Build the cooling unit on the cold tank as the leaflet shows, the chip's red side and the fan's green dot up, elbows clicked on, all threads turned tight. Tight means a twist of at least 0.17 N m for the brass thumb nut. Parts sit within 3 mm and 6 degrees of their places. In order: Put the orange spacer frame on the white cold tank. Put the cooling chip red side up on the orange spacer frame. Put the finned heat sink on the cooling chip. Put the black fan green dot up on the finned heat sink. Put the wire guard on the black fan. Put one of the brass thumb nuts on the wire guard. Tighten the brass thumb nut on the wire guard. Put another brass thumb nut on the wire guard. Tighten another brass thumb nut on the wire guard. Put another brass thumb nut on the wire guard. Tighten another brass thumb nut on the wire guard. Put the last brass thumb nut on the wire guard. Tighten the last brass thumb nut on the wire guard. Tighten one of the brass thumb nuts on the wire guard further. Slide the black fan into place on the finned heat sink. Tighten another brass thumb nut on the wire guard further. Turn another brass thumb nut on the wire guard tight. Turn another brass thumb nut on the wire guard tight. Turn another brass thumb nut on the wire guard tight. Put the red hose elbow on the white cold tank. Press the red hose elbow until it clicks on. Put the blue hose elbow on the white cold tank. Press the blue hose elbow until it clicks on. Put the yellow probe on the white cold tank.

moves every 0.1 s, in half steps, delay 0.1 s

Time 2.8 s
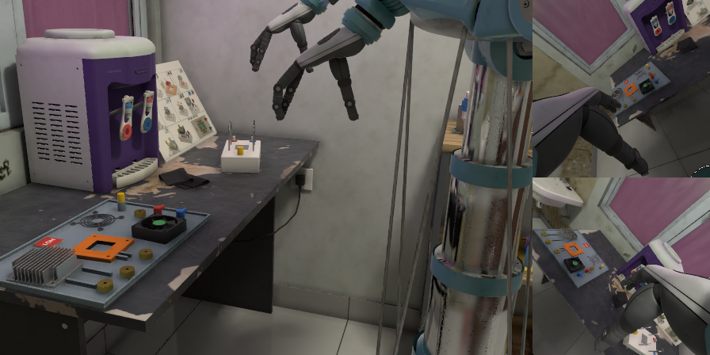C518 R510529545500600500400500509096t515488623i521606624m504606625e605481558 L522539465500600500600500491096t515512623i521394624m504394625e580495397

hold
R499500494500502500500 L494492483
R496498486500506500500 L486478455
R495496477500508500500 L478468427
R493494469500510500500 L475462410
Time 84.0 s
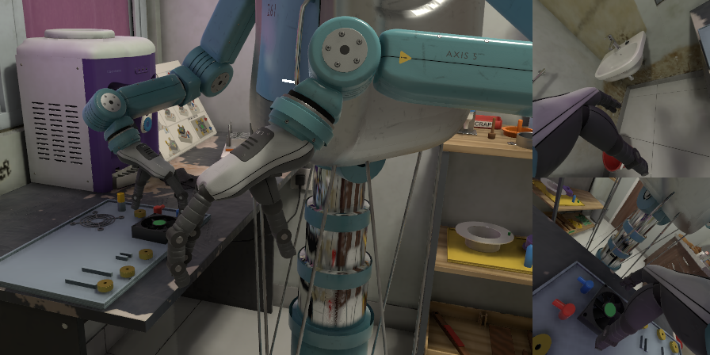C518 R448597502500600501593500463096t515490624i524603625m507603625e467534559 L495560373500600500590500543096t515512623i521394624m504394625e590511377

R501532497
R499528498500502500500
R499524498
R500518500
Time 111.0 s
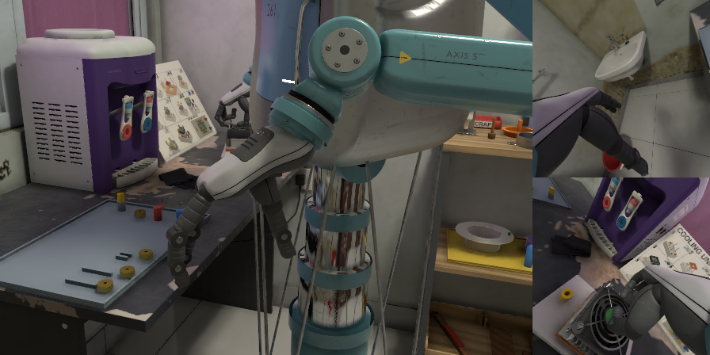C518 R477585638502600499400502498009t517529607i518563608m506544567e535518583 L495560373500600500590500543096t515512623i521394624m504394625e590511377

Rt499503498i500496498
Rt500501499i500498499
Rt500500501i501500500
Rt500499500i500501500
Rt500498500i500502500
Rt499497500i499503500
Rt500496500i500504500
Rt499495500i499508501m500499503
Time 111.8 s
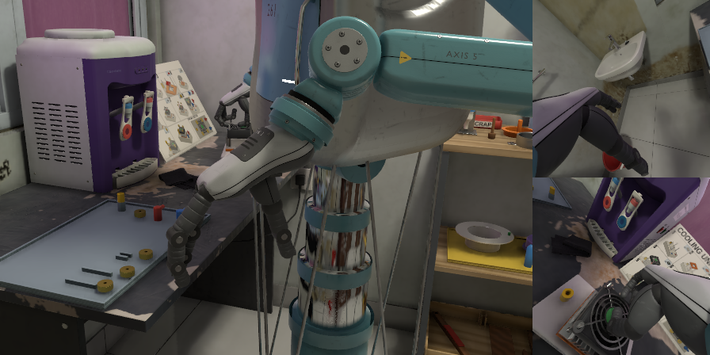C518 R477585637502600499400502498012t517527607i518564607m506544567e535518583 L495560373500600500590500543096t515512623i521394624m504394625e590511377

Ri499508500m500499505
Rt500498499m500500505
Ri499501500m500500504
R500498500t501501499i500498500
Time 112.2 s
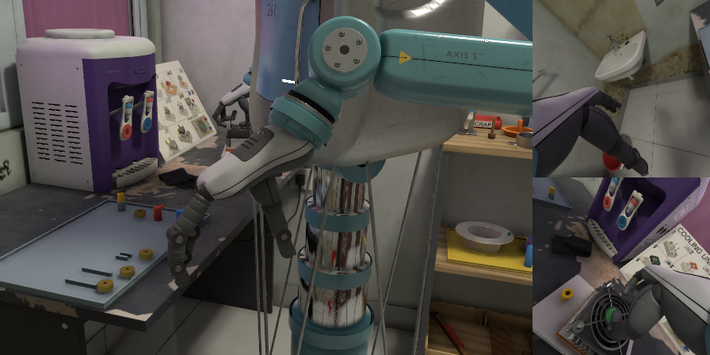C518 R477585637502600499400502498020t516523607i517572608m506543572e535518583 L495560373500600500590500543096t515512623i521394624m504394625e590511377

R500492500t500501500m500500502
R500492500
hold
hold
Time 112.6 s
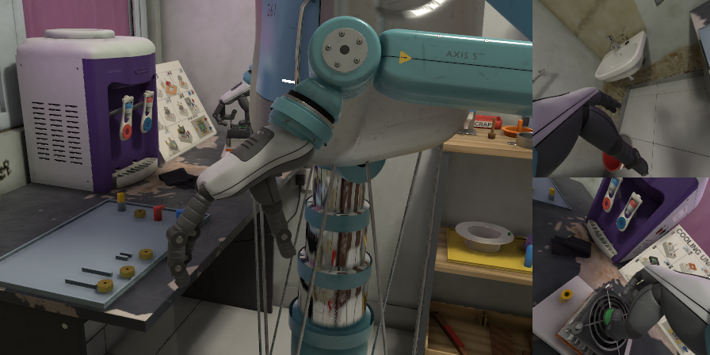C518 R477584637502600499400502498018t517524606i517570608m506543574e535518583 L495560373500600500590500543096t515512623i521394624m504394625e590511377

R500488500
R497476499500498500500
R489466493500494500500
R476460484500490500500
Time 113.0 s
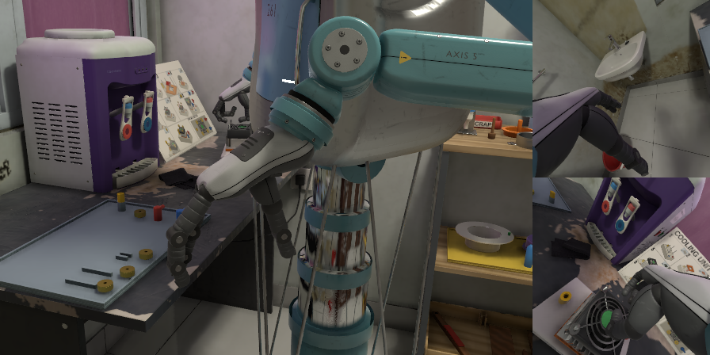C518 R476581637502600499400502497018t517524606i517570608m506543574e536517584 L495560373500600500590500543096t515512623i521394624m504394625e590511377

R459456471500486500500
R445454456500482500500
R435452444498478501500
R431452437498476501500
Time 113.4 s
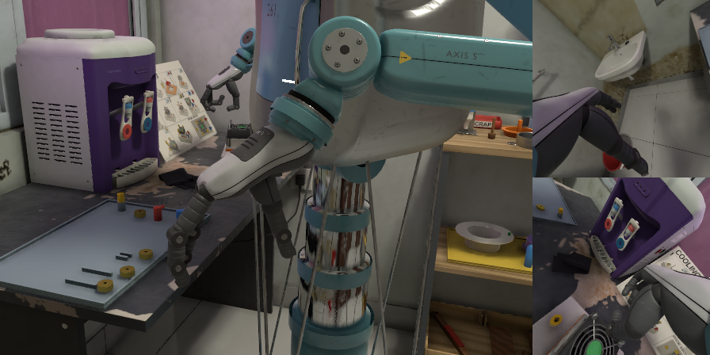C518 R467571630503600500401503485018t517524606i517570608m506543574e537514585 L495560373500600500590500543096t515512623i521394624m504394625e590511377

R430454433498476501500
R433458429498476501500
R433462426498476501500
R436464422498476501500
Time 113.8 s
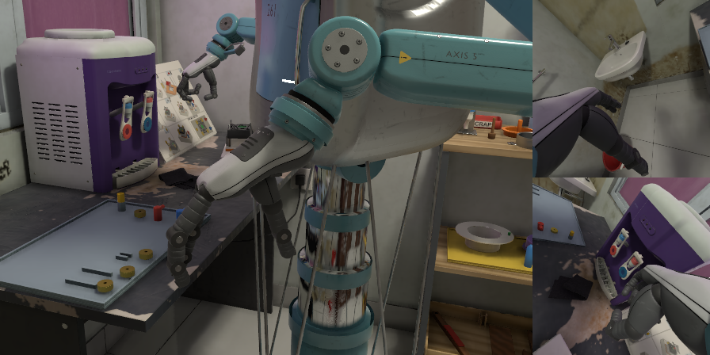C518 R452562615502600500405502468018t517524606i517570608m506543574e534513589 L495560373500600500590500543096t515512623i521394624m504394625e590511377

R438466418498474501500
R440470415500474500500
R445474412500476500500e457508515
R449478409498476501500
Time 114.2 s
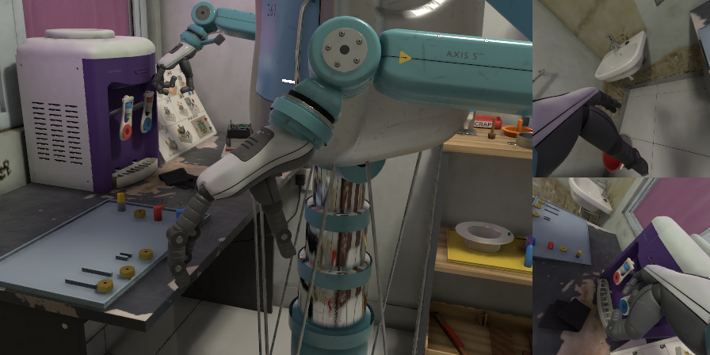C518 R439555597503600500413502451018t517524606i517570608m506543574e527512594 L495560373500600500590500543096t515512623i521394624m504394625e590511377

R453484405498476501500
R458488401498476501500
R461492399499476503500
R467496398499476503500
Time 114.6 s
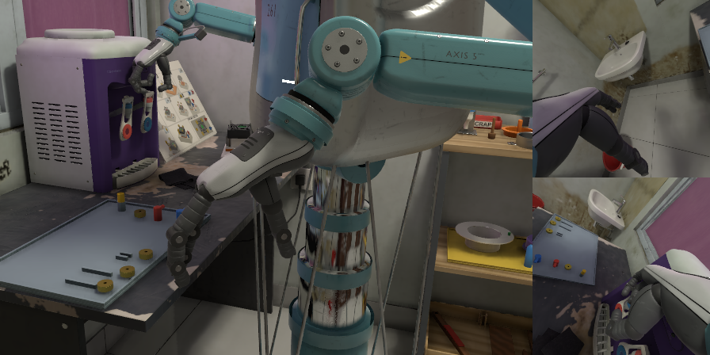C518 R429551576502600500423502436018t517524606i517570608m506543574e516514596 L495560373500600500590500543096t515512623i521394624m504394625e590511377

R474502396498476501500
R478506396498476501500
R485512396498476501500
R491516395498476501500
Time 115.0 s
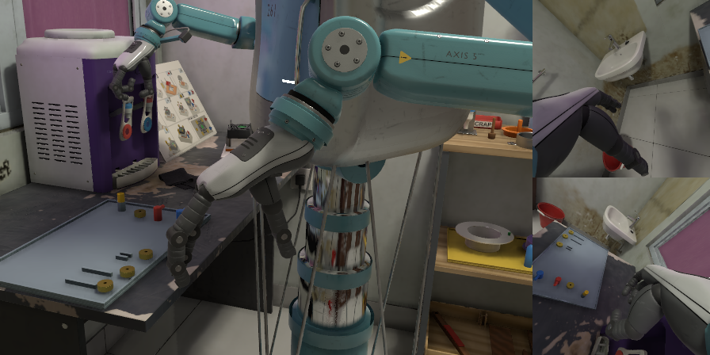C518 R424552554501600501436501423018t517524606i517570608m506543574e504515597 L495560373500600500590500543096t515512623i521394624m504394625e590511377

R496520394498476501500
R501526396498474501500
R508530399498474501500
R513534400498476501500e455530465
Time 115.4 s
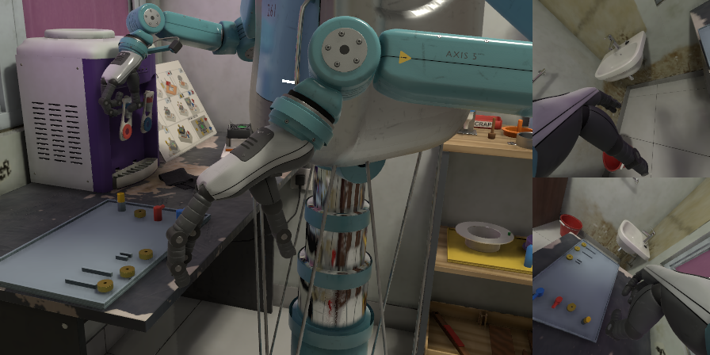C518 R424557531501600501451501413018t517524606i517570608m506543574e491517595 L495560373500600500590500543096t515512623i521394624m504394625e590511377

R518540400498480501500e464540454
R522544402498482501500e474544446
R527546406e488546442
R530548411500496500500e501550436
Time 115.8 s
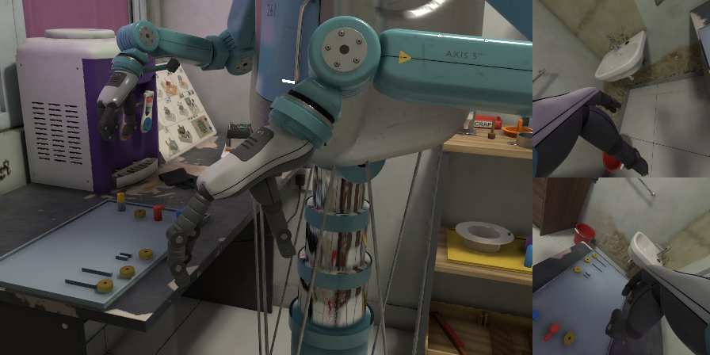C518 R428566510500600501465500406018t517524606i517570608m506543574e483525586 L495560373500600500590500543096t515512623i521394624m504394625e590511377

R534552413
R536554414
R539558419
R541560425498500501500
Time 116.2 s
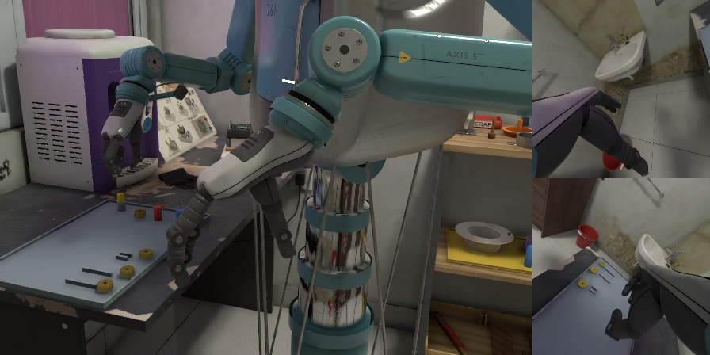C518 R435577492500600501465501406018t517524606i517570608m506543574e484535572 L495560373500600500590500543096t515512623i521394624m504394625e590511377

R539558434
R537556442
R532552452
R526548465
